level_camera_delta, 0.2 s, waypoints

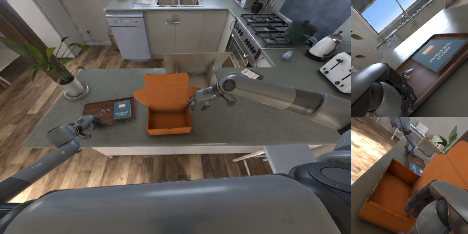R 121 509 383, -8 100 1, -99 -8 14, 35, tips 17 21 123, 26 73 125, 6 73 125, -15 74 121. L -470 625 342, 0 98 21, 2 21 -98, 0, tips 17 -49 120, 24 -57 124, 6 -57 123, -13 -53 119. Base. Head -4 57. Camera 650, 0 84 54, 100 0 0

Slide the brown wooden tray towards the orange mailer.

R500500500500500500501t500499500i500500500m500500500r500500499 L497504465499500500500t503489494i499510496m500504498r500500500 B500500500
